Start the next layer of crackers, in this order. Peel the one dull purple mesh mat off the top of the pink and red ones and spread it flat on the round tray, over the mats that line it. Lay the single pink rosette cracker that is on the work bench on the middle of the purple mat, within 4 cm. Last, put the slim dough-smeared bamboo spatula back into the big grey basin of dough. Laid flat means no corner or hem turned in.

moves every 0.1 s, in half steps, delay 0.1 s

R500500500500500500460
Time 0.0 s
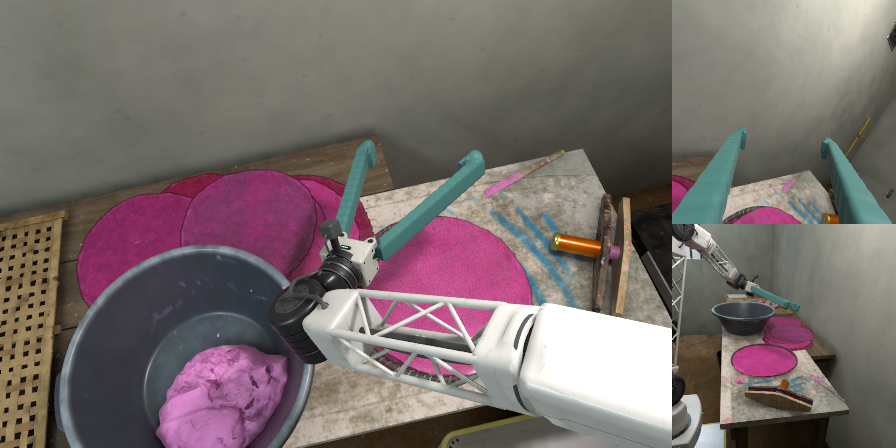C560 R524701399546525585588472461190e575607263

R493504498498496501460
R480512499496488501460
R463520497494478502500
R445530495491466504500
R434536495488458507460
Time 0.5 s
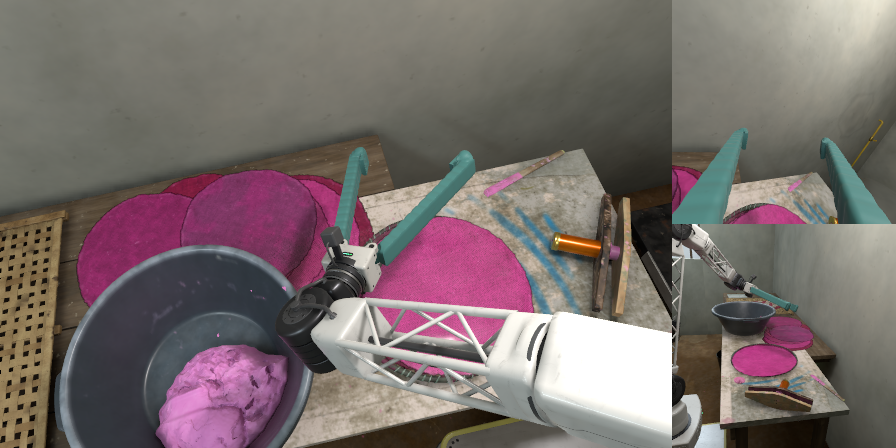C560 R518704399536527589591471472181e578606262

R430540495484452508460
R424544492480448510460
R426542492480446510460
R424542491479446508460
R422544491479446506460
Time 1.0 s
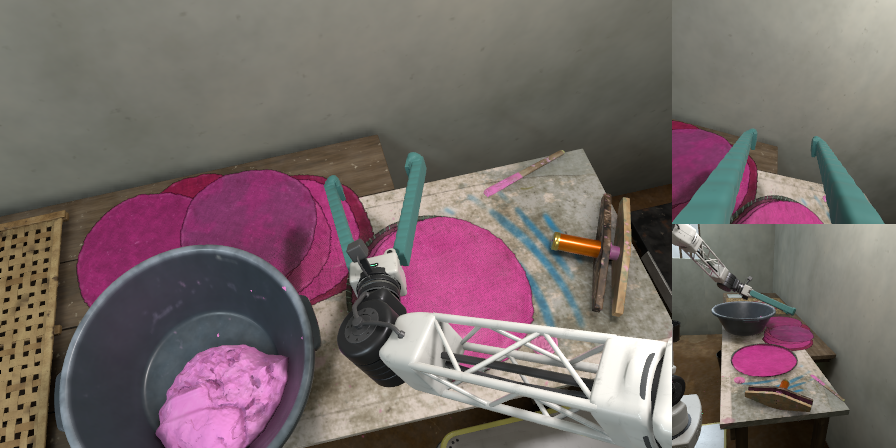C560 R499715397496540592596476515136e597602254

R419544490477446507460
R418546488476448505467
R414548488477450502500
R404554490479452502500
R400558491478452500500
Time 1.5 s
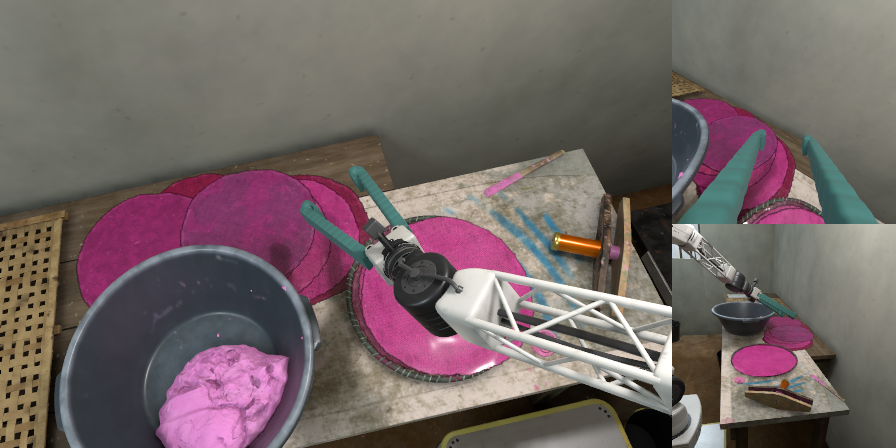C560 R474729394455556570578486561090e606602252

R398560492478452500500
R410552494478454500500
R426548496478456500500
R448536498483466500500
R465526505489480500500
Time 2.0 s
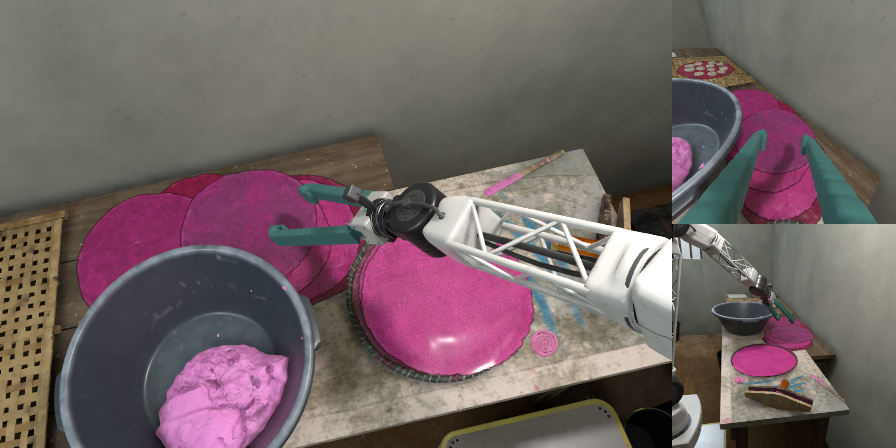C560 R454742393437566540551497586090e594604267

R482514503
R493506503498496501500
hold
hold
hold
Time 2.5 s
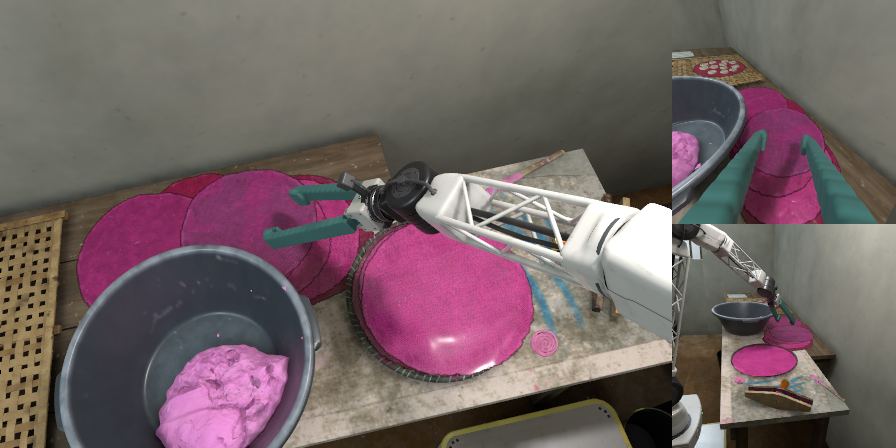C560 R450745393434567534546500589090e590605275

hold
R500508500e501510497
R500524500e501524497
R500540500e500538500
R500550500e497544503
R500554500e497544503
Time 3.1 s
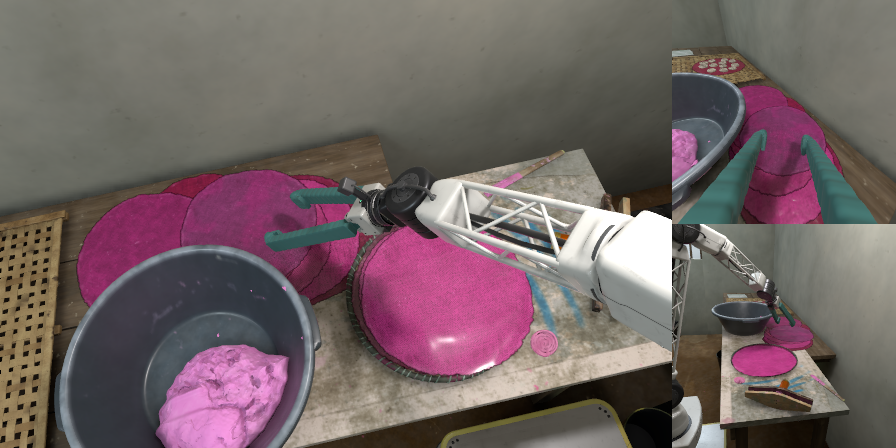C560 R450750393434567534546500589090e590610275

R500546500e498544501
R500540500e501542497
R500540500e501542497
R500542500e500542500
R500540500e502542499
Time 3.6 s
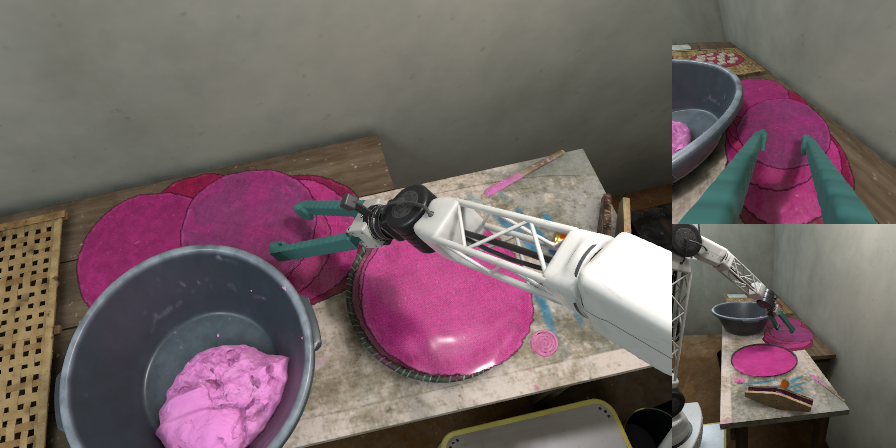C560 R450763393434567534546500589090e589622275

R500536500e503542497
R500524500e506534493
hold
hold
hold
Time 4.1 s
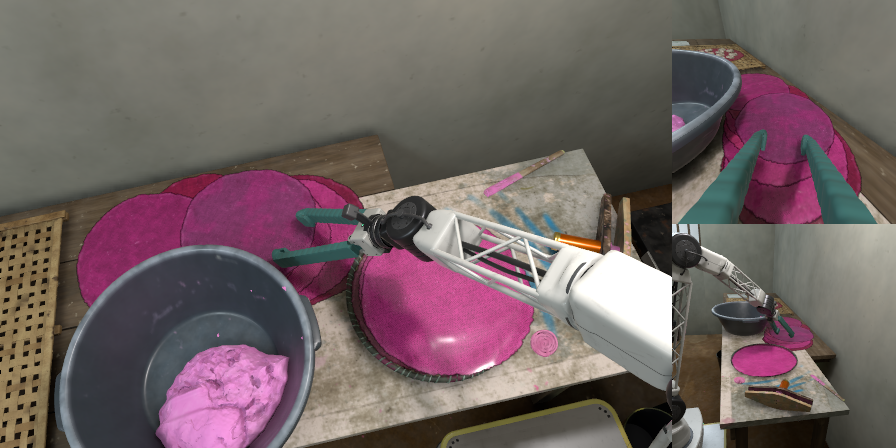C560 R450770393434567534546500589090e590631274

hold
hold
hold
R500504500
R502508499
R503512501
